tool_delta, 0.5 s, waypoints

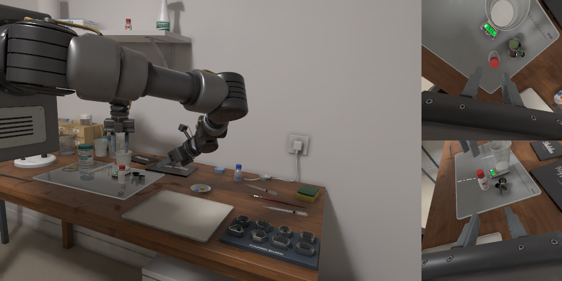R -155 333 1028, -74 57 36, 44 1 90, 46. L -340 305 1088, 0 100 1, 98 0 17, 36. Base. Camera 1209, 1 22 97, 100 -6 0

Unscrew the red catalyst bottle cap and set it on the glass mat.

R521481644507545496500 L502507525500499500500 B500500500
